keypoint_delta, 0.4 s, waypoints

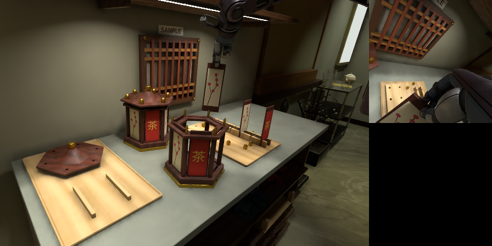R 119 87 783, -2 100 5, 6 -5 100, 0, tips 13 32 104, 20 45 105, 5 45 105, -9 35 47, -18 35 43. Base. Camera 446, 2 37 93, 100 -6 0

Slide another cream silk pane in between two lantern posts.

R455488460492499506492499497t501512495i499493497m500493496r500500500l500500500 B500500500
